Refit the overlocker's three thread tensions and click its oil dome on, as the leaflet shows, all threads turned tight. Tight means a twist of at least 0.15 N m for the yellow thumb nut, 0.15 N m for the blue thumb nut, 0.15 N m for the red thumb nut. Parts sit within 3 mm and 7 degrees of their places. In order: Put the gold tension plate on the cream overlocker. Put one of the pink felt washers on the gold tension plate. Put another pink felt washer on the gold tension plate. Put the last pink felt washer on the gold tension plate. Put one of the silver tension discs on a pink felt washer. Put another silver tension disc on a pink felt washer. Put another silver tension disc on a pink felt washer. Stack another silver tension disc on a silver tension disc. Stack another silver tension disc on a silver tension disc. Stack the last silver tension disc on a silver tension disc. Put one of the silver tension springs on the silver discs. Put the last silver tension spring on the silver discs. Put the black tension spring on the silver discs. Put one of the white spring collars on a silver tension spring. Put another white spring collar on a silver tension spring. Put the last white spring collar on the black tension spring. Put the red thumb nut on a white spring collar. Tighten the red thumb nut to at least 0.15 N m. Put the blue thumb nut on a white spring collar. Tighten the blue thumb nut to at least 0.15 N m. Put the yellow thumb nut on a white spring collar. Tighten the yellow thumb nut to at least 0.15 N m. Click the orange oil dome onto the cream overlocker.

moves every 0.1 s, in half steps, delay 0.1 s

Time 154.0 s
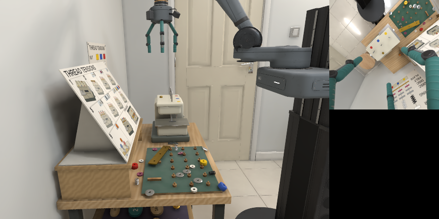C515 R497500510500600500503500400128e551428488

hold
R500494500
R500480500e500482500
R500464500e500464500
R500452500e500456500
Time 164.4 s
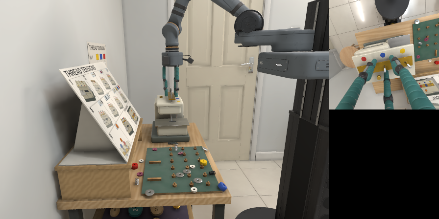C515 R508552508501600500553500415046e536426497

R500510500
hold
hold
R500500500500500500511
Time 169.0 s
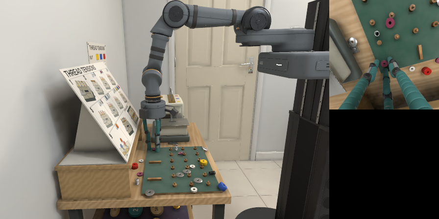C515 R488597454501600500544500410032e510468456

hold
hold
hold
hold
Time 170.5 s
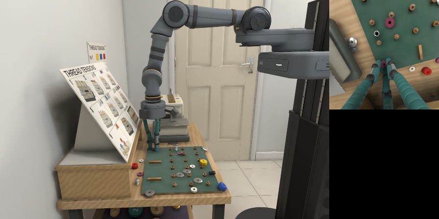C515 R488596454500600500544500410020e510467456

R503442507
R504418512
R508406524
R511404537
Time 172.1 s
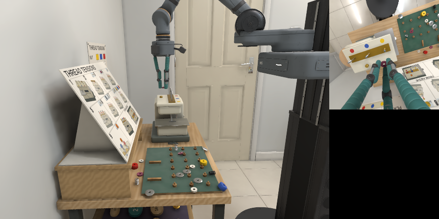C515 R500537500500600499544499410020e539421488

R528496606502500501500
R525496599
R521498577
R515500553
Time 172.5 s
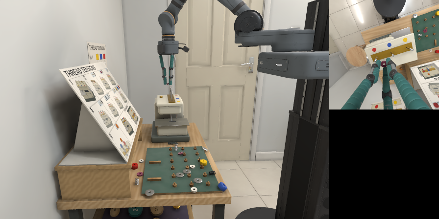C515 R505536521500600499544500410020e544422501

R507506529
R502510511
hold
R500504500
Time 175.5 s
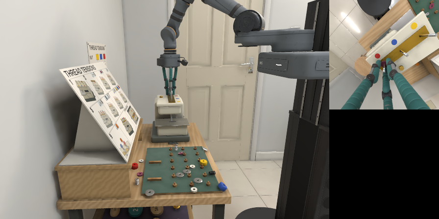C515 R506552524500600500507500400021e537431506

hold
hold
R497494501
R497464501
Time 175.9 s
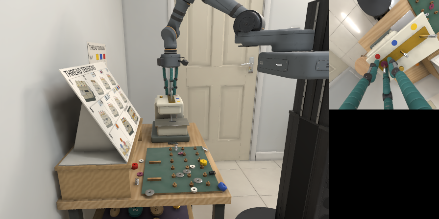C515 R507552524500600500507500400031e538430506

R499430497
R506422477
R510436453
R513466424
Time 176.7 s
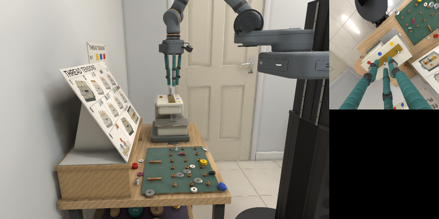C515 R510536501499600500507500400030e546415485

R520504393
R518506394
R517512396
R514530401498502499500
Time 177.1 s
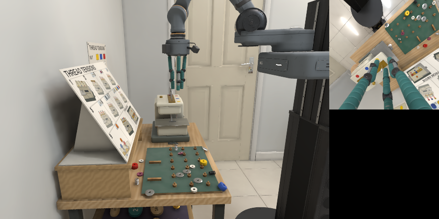C515 R514537477499600500507500400030e546413470

R508548409
R503570425
R497584437
R494590448
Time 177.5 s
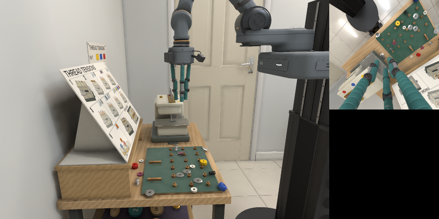C515 R516550459500600500506500400030e533422458

R493592454500502500500
R491596456
R491594456
R491582460499500502500
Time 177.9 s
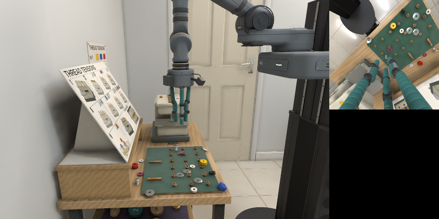C515 R515571449501600500505500400030e519440448

R492568468
R495552482
R498540492
R499526497
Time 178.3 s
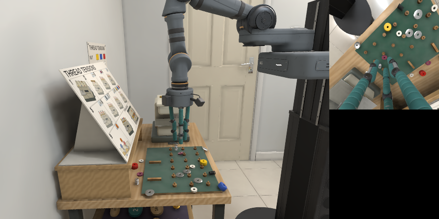C515 R514585443501600500504500400030e514452443

R498516499
R500508500
hold
hold
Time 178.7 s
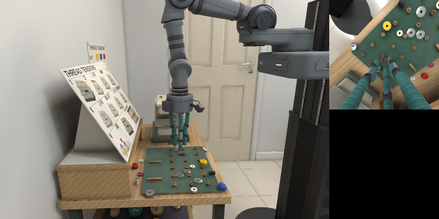C515 R514588442501600500504500400030e513454443

hold
hold
R499518502
R501536503
R501540503
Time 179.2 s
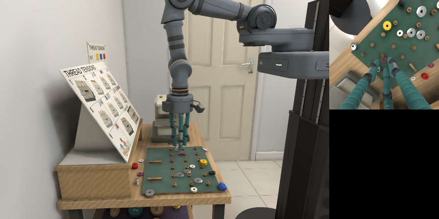C515 R514591443501600500505500400030e512458443

R499530502500500500494
R496520502
R496510502
R496504502
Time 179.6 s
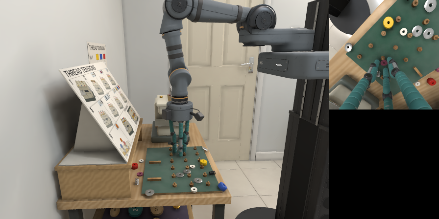C515 R513597443501600500505500400025e511463444

hold
R500504500
R504504498
R504504498500500500490
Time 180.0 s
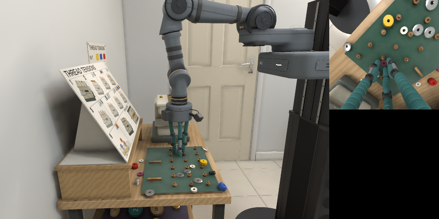C515 R513597443501600500505500400024e511463444

R501504498500500500489
R501504498
hold
R497500501
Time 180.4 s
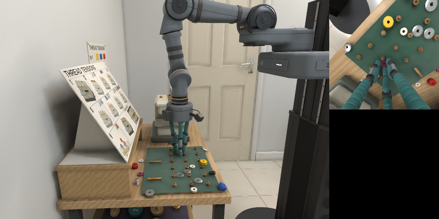C515 R514597443501600500505500400021e511463444

hold
hold
hold
hold
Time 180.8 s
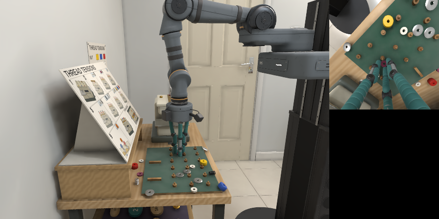C515 R513597443500600500504500400020e511463444

R502502501500500500490
R502504501
hold
hold
hold
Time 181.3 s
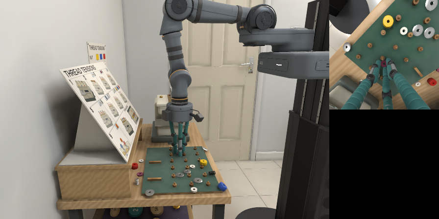C515 R513597443500600500504500400020e511463444

hold
R502490501
R503472502
R502444508
R499422519
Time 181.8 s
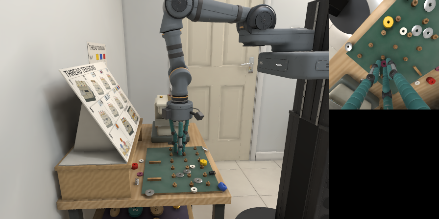C515 R514593443500600500505500400020e513457445

R497414537501498498500
R495412550501496498500
R495412557500494500500
R495412557
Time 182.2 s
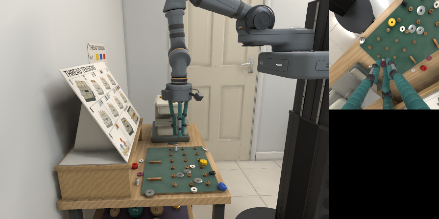C515 R512574452500600500507500400020e520438454

R497412558499496497500
R495412557499496497500
R493414560501496498500
R495418564501496498500
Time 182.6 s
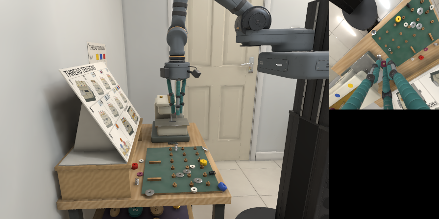C515 R511554464500600499510499400020e532423465

R493426575501494498500
R491440585
R488458596500496500500
R488474603500496500500
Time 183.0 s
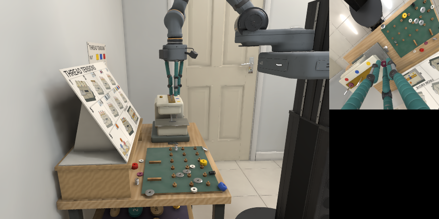C515 R510540480500600500513500401020e542416476

R488486608
R488492603503496499500
R491496581
R495500554502498501500
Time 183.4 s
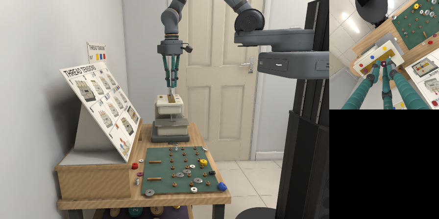C515 R507537502501600500516499401020e543418489

R497504529
R497508512
R498508503
hold
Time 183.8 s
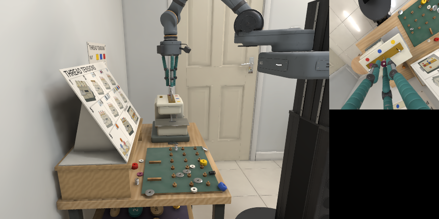C515 R506538508500600500516500401020e543419492

hold
hold
hold
R500506500
R500512500500504500500
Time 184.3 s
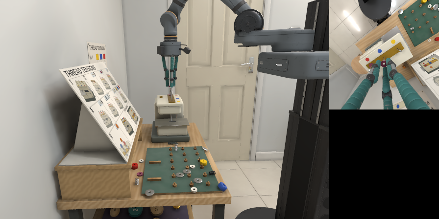C515 R506538508500600500516500401020e542420492

R500512500500516500500
R500508500500526500500
R498506499500532500500
R498508499500534500500
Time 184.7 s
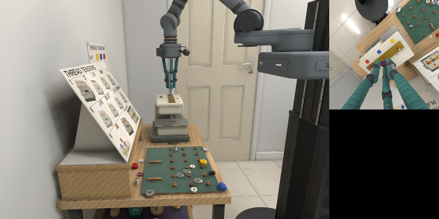C515 R506540508500600500503500400020e541421492

R500508500500534500500
R500506500500530500500
R500504500500518500500
hold
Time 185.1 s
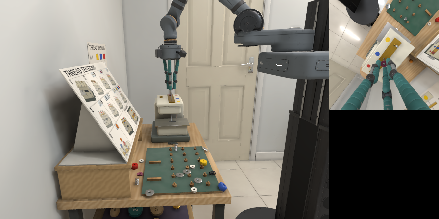C515 R506542508500600500479500402020e540422492

R500500500
hold
R500504500
R500524500
R500544500
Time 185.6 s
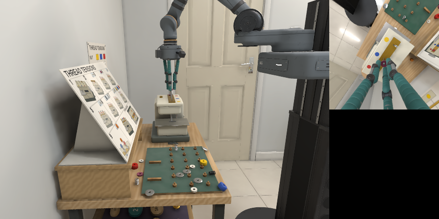C515 R506543508500600500479500402020e539423493

R500548500
R500538500
R500520500
hold
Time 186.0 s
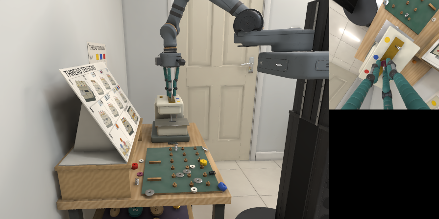C515 R506552508501600500479500402020e535428495

hold
R500500500500500500510
hold
hold
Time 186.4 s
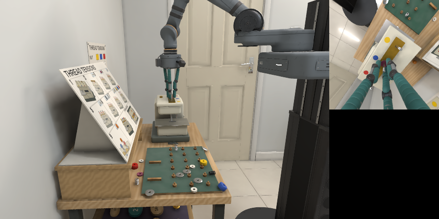C515 R506552508500600500479500402023e535428495

hold
R500494500
R500462500
R501428496501500503505
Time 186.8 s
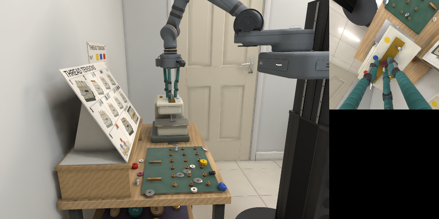C515 R506551508501600500479500402030e537425494

R497426472502500511500
R492446441502498518500
R487474412500492517500
R484496395500486514500
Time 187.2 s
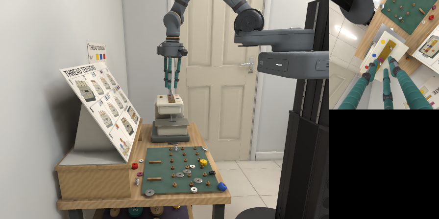C515 R505537499490600501480499402035e545415483

R484508392499484512500
R485512391500482510500
R484516392502480511500
R482524394503480509500
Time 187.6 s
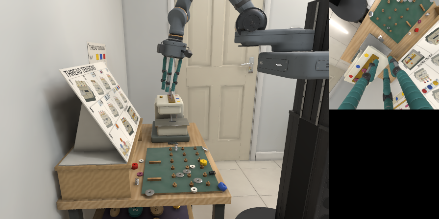C515 R502539476482598500493499400035e543415469

R479536399504480508500
R478544401504480508500
R478548403506480509500
R477550405508478510500
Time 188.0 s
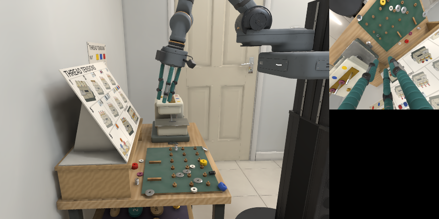C515 R498548454476597501507503400035e534421453

R476552404508478513500
R476552404507478514500
R476552407509476516500
R475552408509476518500
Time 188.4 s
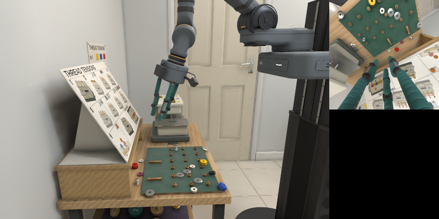C515 R493559434467594502523510403035e527433433

R477548412508476520500
R480548419507476522500
R477560434509474523500
R476572450507476522500
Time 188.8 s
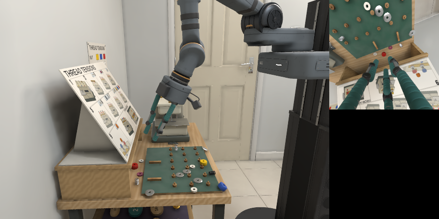C515 R488571416453588501538521410035e524449415

R474570470504484515500
R470560487
R471548497
R474538502
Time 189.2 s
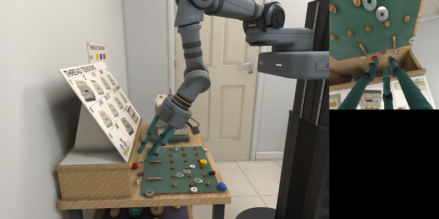C515 R482585410445584499544527414035e521465411

R482526502
R489516502
R494506501
R497502501
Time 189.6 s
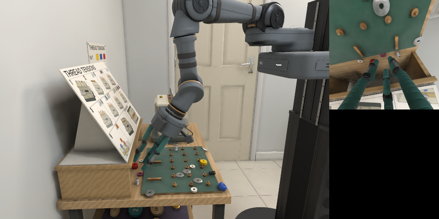C515 R479590410446584499544527414035e520469412

hold
hold
hold
R493514500500498500500
R487526498
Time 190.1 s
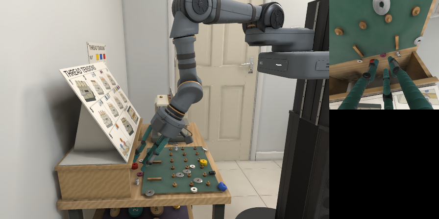C515 R479591410446584498544527414035e519470413

R486528500
R488522499500498500500
R494518501
R500516500
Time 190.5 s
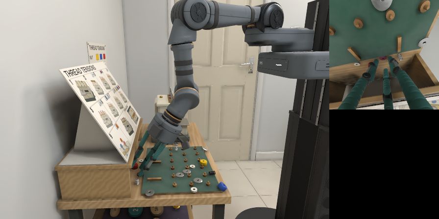C515 R476596410446584498545527415035e519475414

hold
R498508499499500497490
R498508499499500497490
R500508500500500500490
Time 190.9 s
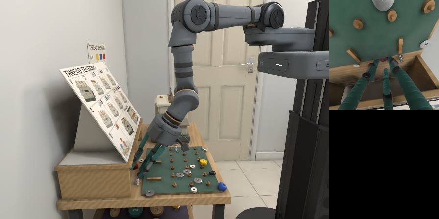C515 R476597410446584498546527415034e519475414

R499508497500500500487
R498506499
hold
hold
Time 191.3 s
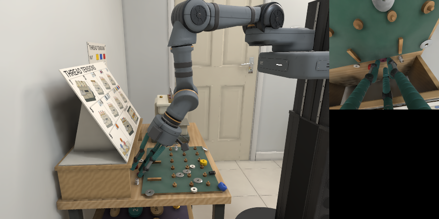C515 R476597410446584498545527415024e519475414

hold
hold
hold
hold
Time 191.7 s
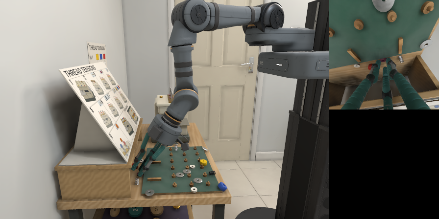C515 R477597410446584498546527415020e519475414

R497508498499500502515
hold
R497508498500500500500
hold
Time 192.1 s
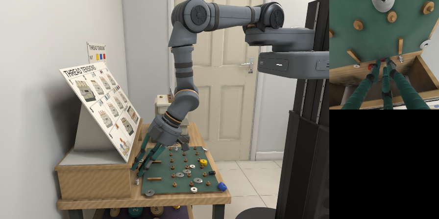C515 R476597410446584498545527415026e519476413

hold
hold
R497504501
R497494501
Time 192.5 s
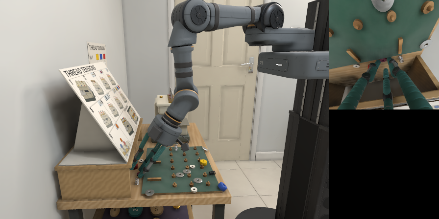C515 R476597410446584498545527415034e519475414

R500480500
R507472500
R516474501
R514484500502502501500
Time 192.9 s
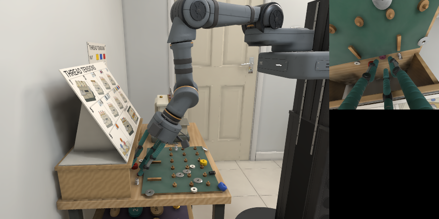C515 R477593410446584498545527415035e519470413

R510492500
R506496499
hold
hold
